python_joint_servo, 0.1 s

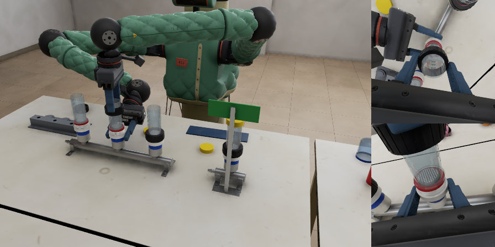R joints 103 30 -105 109 -155 69 -85, 900 2 88, 93 9 -35, 9 -100 0, 51. L joints 118 17 -108 72 118 -89 155, 900 2 200, 0 -1 -100, 97 25 0, 56. Torso joints 417. Base. Camera 1671 494 612, -83 -28 -48, -33 95 1
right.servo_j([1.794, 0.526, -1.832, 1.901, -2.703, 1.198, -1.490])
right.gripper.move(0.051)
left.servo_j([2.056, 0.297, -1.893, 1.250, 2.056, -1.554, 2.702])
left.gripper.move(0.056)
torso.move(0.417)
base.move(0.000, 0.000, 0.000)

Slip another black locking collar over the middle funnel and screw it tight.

right.gripper.move(0.040)
left.servo_j([2.052, 0.296, -1.937, 1.275, 2.060, -1.511, 2.819])
left.gripper.move(0.044)
